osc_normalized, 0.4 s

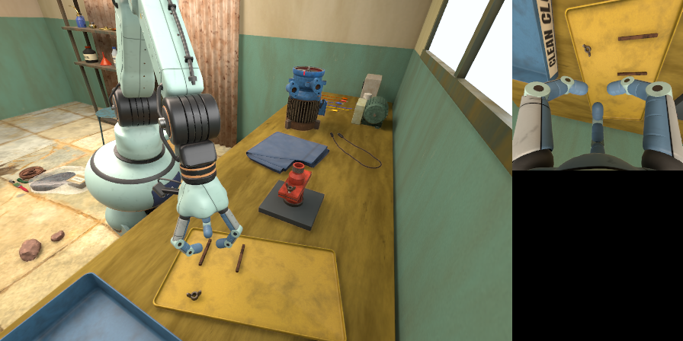R 408 -262 138, 14 -12 -98, 36 93 -6, 32, tips 0 -24 133, 21 12 133, -21 12 133. Base. Camera 609 -510 526, -33 76 -55, 91 42 4

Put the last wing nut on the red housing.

[-0.079, -0.248, -0.367, 0.161, 0.181, -0.020, 0.55, 0.000, 0.000, 0.000, 0.000, 0.000, 0.000, 0.000, 0.000, 0.000, 0.000, 0.000, 0.000]
